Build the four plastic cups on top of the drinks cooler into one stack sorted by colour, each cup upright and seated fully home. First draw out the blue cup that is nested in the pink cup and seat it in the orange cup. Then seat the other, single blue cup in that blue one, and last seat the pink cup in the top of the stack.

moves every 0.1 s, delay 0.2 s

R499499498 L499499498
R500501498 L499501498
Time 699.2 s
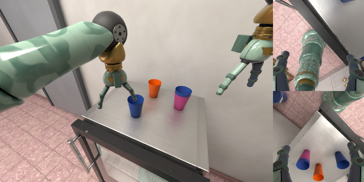C534 R559529305500600500406500465083t500451596i500549597e608484264 L491546312500600500594500535083t500550596i500451597e452512263

R500505498e499512499 L499505499e506510498
R499511498e498522499 L500511499e510520496
R499516499e498527499 L500517498e510526496
R500521499e498529499 L499521498e509527496
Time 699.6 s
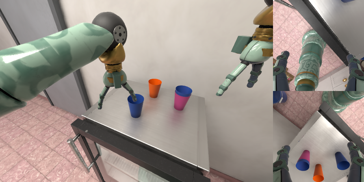C534 R559529305500600500406500465083t500450596i500549597e608484264 L491546312500600500594500535083t500550596i500451597e453512262

R500525498e497530498 L499525498e510528495
R499523498e498527499 L499524498e509526496
R499520498e498524500 L500520499e507524498
R499519499e499524500 L500519499e506523499
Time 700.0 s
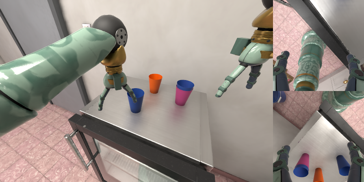C534 R559530305500600500406500465083t500450596i500549597e606488263 L491548311500600500594500535083t500550596i500451597e457516260

R500520499e499524500 L499520499e506523499
R500520498e499524500 L499520498e506524498
R499520498e499525500 L499520498e506524498
R499520498e498525500 L500520499e506523499
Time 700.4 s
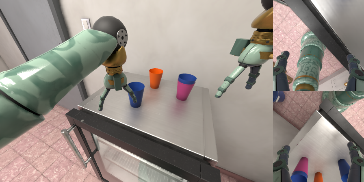C534 R560530305500600500406500465083t500450596i500549597e606490262 L491548312500600500594500535083t500550596i500451597e459517259

R500520498e498524500 L500520499e506523499
R500519499e499524500 L499520498e506523499
R499520499e498524500 L499520498e506523498
R499519498e498523500 L499518499e507522499
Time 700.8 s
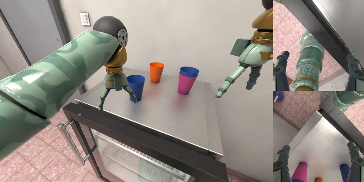C534 R560530304500600500406500465083t500450596i500549597e605492262 L492548311500600500594500535083t500550596i500451597e462519258

R499519498e499523500 L499519499e507522499
R500519498e498524500 L500520498e508523498
R500518499e498524500 L500518499e510523498
R499514499e498523501 L499514499e510522499
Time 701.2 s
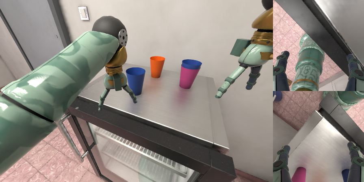C534 R559531304500600500406500465083t500450596i500549597e605493261 L491548311500600500594500535083t500550596i500451597e464520257

R499509498e498519501 L499509499e511518499
Re499510501 Le510509498
L500500498
hold
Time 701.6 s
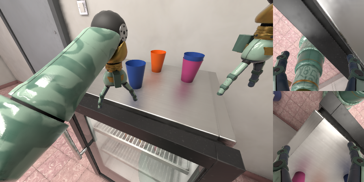C534 R560528304500600500406500465083t500450596i500549597e604495261 L491545311500600500594500535083t500550596i500451597e469522255

hold
hold
R502497514505501501500e503490506
R505494530510501503500e504485510
R506492536514501504500
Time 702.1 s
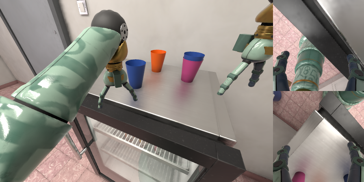C534 R560528304500600500406500465083t500450596i500549597e604496261 L492546311500600500594500535083t500550596i500451597e470522255

R506492536517502505500
R505492534519502505500
R505493531518502505500
R505493530518502505500
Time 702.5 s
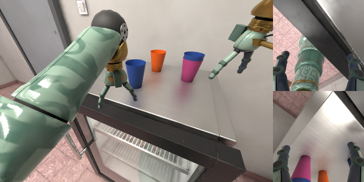C534 R562526319494598519406500467083t500450596i500549597e605493263 L492545311500600500594500535083t500550596i500451597e470522255

R504493530518502505500
R504494530518502505500
R505494531518502505500
R505493533518502506500
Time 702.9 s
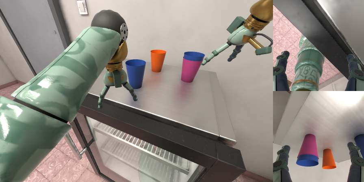C534 R564523334487589545405501470083t500450596i500549597e603497263 L492545311500600500594500535083t500550596i500451597e470522255

R505493535518502505500
R505493534515502504500e492505512
R505493530511502503500e494501514
R503495517506501502500
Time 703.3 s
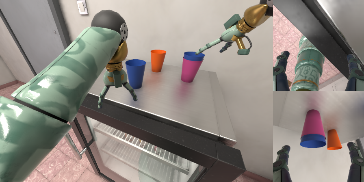C534 R566520350482572567404501473083t500450596i500549597e599502265 L492545311500600500594500535083t500550596i500451597e470522255

hold
R499498499501500500500
R499499498
hold
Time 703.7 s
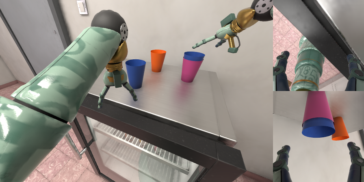C534 R567518358481565574403500475083t500450596i500549597e598502268 L492546311500600500594500535083t500550596i500451597e470522255

R499501499
R498509503
R497518508
R496523514
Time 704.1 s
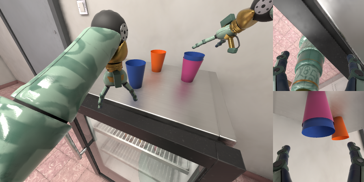C534 R567519359481564574403500475083t500450596i500549597e598503268 L492546311500600500594500535083t500550596i500451597e470522255

R495523517
R494517517
R495508515
R497502508
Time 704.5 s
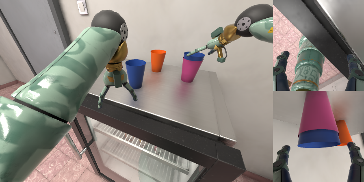C534 R565528365481564574403500475083t500450596i500549597e593507272 L492546311500600500594500535083t500550596i500451597e470522255

hold
hold
hold
hold
R499498498
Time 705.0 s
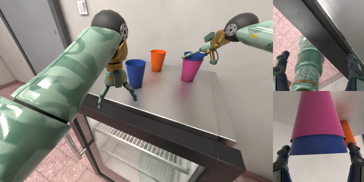C534 R564530369481564574403500475083t500450596i500549597e589508276 L492546311500600500594500535083t500550596i500451597e470523255

R499497497
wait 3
Rt500505500i500495500
hold
Rt500505500
Rt500504500i500496500
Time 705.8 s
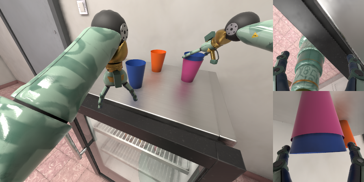C534 R564530369481564574403500475083t500452597i500548597e589508276 L492546311500600500594500535083t500550596i500451597e470522255

Rt500504500i500496500
Ri500496500
Rt500501501i500496501
Rt500506502i500488502
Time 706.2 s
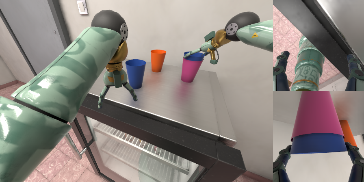C534 R564530369481564574403500475075t500457596i500543597e589508276 L492546311500600500594500535083t500550596i500451597e470522255

Rt500509502i500485502
Rt500510501
R500493498t500510501i500486501
R500482498
R499469498i500485501
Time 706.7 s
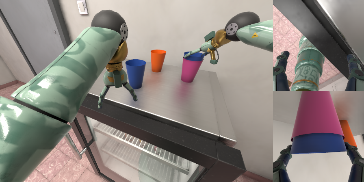C534 R564530369481564574403500475072t500458597i500541597e589508276 L492546311500600500594500535083t500550596i500451597e470523255

R499456499
R496450502
R491450506500499500500
R481461514
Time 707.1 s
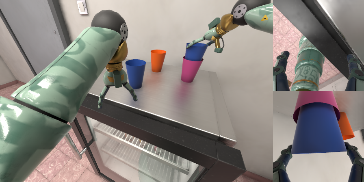C534 R564518369481564574403500475071t500459597i500541597e592503278 L492546311500600500594500535083t500550596i500451597e470522255

R471476524500500500500
R463488531
R459495533
R459498533
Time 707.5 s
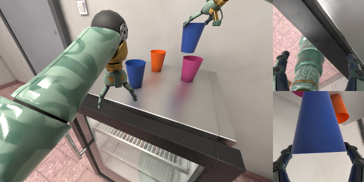C534 R556502375480564574403500474071t500459597i500541597e586498289 L492546311500600500594500535083t500550596i500451597e470523255

R460499532
R465503527
R473509520
R484510512
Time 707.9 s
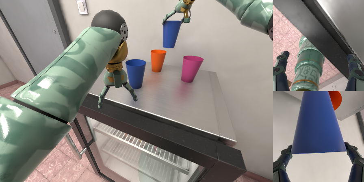C534 R539501390480565574403500474071t500459597i500541597e567496302 L492546311500600500594500535083t500550596i500451597e470523255

R493505503
hold
hold
hold
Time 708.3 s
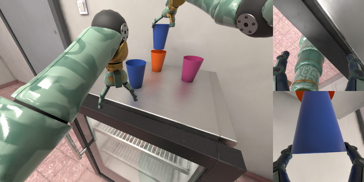C534 R531505397480564574403500474071t500459597i500541597e558493306 L492546311500600500594500535083t500550596i500451597e471523255

R500511498
R500524498
R500533498
R500538498
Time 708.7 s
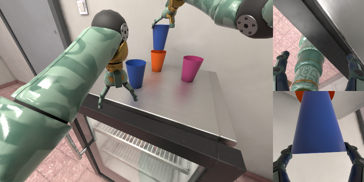C534 R531507397480564574403500474071t500459597i500541597e558494306 L492546311500600500594500535083t500550596i500451597e470523255

R500537498
R500532497
R499523497
R500515498
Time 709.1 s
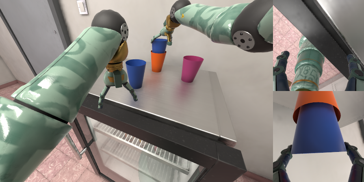C534 R532523397480564574403500474071t500459597i500540597e556499303 L492546311500600500594500535083t500550596i500451597e470523255

R500507498
hold
hold
Rt500506501i500490501
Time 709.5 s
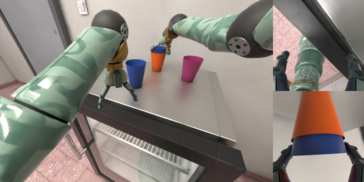C534 R532530397480564574403500474071t500459597i500540597e555501303 L492546311500600500594500535083t500550596i500451597e470523255

Rt500502501i500496501
Rt500499500i500501500
Rt500497500i500503500
Rt500495500i500505500
Rt500493500i500507500
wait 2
R499496496
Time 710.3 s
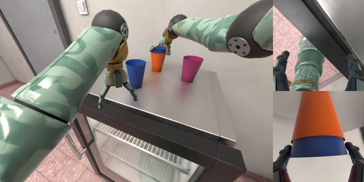C534 R532531397480564574403500474083t500453597i500546597e555501303 L492545311500600500594500535083t500550596i500451597e470522255

R501486489t500501500
R503476479500499500500
R499474467500497500500
R491478457499494500500
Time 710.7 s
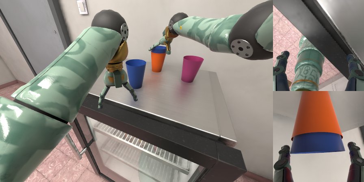C534 R532528395480564574403500474083t500450597i500550597e557502301 L492546311500600500594500535083t500550596i500451597e471523255

R481489453499490499500
R475498452499488499500
R473502452499488500500
R473503452499487500500
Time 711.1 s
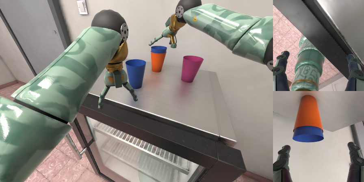C534 R529520378474565571406500466083t500451597i500549597e569507294 L492545311500600500594500535083t500550596i500451597e470523255

R473503453499487500500
R474504455499489500500
R478503461500492500500
R483502469500495500500
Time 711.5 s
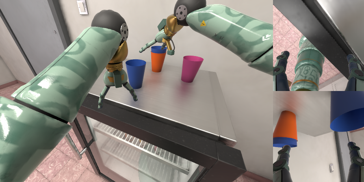C534 R517522358462566564414500449083t500451597i500549597e575512286 L492546311500600500594500535083t500550596i500451597e470522255

R490500482500497500500
hold
hold
hold
